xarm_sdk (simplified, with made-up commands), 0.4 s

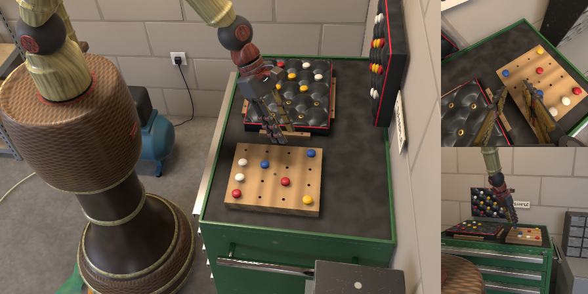R 695 -122 73, 42 -26 -87, -53 -85 0, 36. Camera 770 -910 899, -20 64 -74, 98 18 -11
arm.set_servo_cartesian([695.0, -122.0, 73.0, -179.7, -29.4, -32.4])
arm.set_gripper_position(232)

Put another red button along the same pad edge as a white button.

arm.set_servo_cartesian([706.3, -210.7, 60.8, -179.8, -29.9, -40.9])
